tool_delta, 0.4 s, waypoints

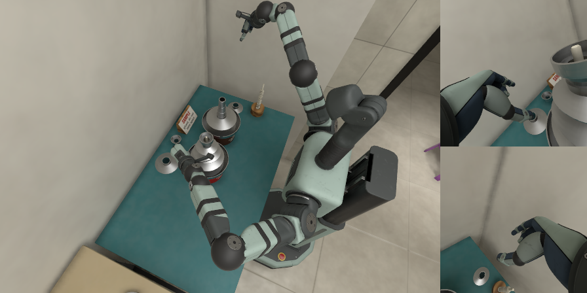R 113 635 950, -36 93 5, 14 0 99, 32, tips 12 9 104, 13 70 105, 5 36 63, -8 34 56. L -138 861 483, -3 86 51, 71 37 -60, 44, tips 13 -1 105, 13 -77 107, 5 -37 63, -8 -33 55. Base. Camera 1135, 2 86 51, 100 -2 0

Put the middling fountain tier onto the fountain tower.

R500500500500500500499t500500500i500499500m499500500r500500500 L417475626502526457502t500501500i500499498m500500500r500499500 B500500500
